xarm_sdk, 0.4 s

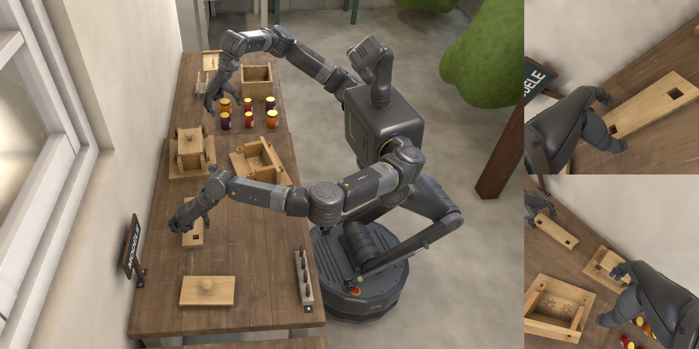R 553 -162 252, -28 11 -95, 96 -6 -28, 82, tips 15 -2 124, 24 95 125, 6 95 125, -10 40 66, -22 39 59. L 734 165 40, 0 -1 -100, -99 12 0, 82, tips 15 2 124, 24 -95 125, 6 -95 125, -10 -40 66, -21 -39 60. Base. Camera 693 1004 1035, -16 -71 -69, -97 23 -1
right.set_servo_cartesian([553.0, -162.1, 252.4, -163.4, -5.1, 85.0])
right.set_gripper_position(725)
right.move_thumb(14.9, -1.9, 124.4)
right.move_index(24.0, 95.1, 125.5)
right.move_middle(6.3, 94.9, 125.2)
right.move_ring(-10.2, 40.3, 65.8)
right.move_little(-21.9, 39.5, 59.3)
left.set_servo_cartesian([734.2, 165.5, 40.2, 180.0, -0.3, -96.9])
left.set_gripper_position(728)
left.move_thumb(15.0, 2.1, 124.1)
left.move_index(23.8, -94.8, 125.4)
left.move_middle(6.4, -95.4, 125.1)
left.move_ring(-9.8, -40.1, 65.8)
left.move_little(-21.5, -38.8, 59.5)
base.move(0.0, 0.0, 0.0)

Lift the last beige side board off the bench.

right.set_servo_cartesian([549.9, -155.2, 251.2, -165.5, -5.2, 85.7])
right.set_gripper_position(703)
right.move_thumb(14.9, 0.1, 124.4)
right.move_index(24.0, 93.1, 125.5)
right.move_middle(6.3, 91.8, 125.2)
right.move_little(-21.7, 39.5, 59.4)
left.set_servo_cartesian([735.9, 165.1, 36.8, 179.9, 0.2, -96.9])
left.set_gripper_position(695)
left.move_thumb(14.9, -1.9, 124.2)
left.move_index(23.8, -91.8, 125.4)
left.move_middle(6.4, -92.4, 125.1)
left.move_ring(-9.8, -40.0, 65.8)
left.move_little(-21.3, -38.8, 59.5)
base.move(0.0, 0.2, 0.0)
